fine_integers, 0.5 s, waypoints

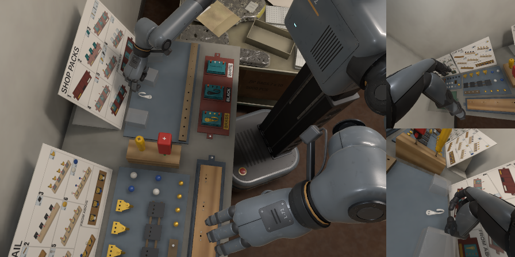R 572 -251 63, 0 0 -100, 79 61 0, 6, tips 17 31 107, 25 62 109, 6 44 75, -13 40 66. L 501 347 557, 0 0 -100, -100 0 0, 96, tips 17 13 122, 29 -106 123, 6 -107 125, -18 -107 121. Base. Camera 628 347 1097, -17 -32 -93, -94 34 6
57230,-25123,6324,13889,28177,-32,583,1695,3061,10733,2532,6197,10871,560,4390,7479,-1307,3983,6646,50065,34749,55729,22213,-22216,-5,9600,1685,1261,12197,2906,-10596,12350,560,-10687,12460,-1799,-10704,12098,0,0,0

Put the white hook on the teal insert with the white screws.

57561,-22760,3665,14168,28066,56,585,1703,3066,10733,2562,6150,10867,560,4396,7430,-1327,3997,6581,50038,34757,55743,22212,-22215,-2,9600,1683,1261,12197,2905,-10595,12350,560,-10687,12460,-1799,-10704,12098,1,-11,-2
